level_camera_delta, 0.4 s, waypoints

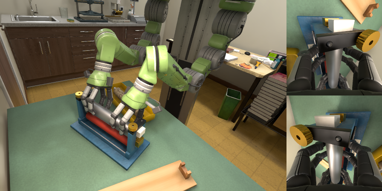R -140 380 456, -11 91 -40, 52 40 75, 33, tips 18 -23 146, 18 26 146, -18 27 146, -18 -25 146. L -29 382 378, -34 91 -24, -53 -40 -75, 32, tips 18 23 145, 18 -25 146, -18 -27 146, -18 25 145. Base. Camera 1336, 6 54 84, 99 -11 0

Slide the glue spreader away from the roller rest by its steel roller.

R487485508499500501485t500536480i500449467m500448467r500549469 L488485508499500501485t500465481i500550467m500552468r500451468 B500500502
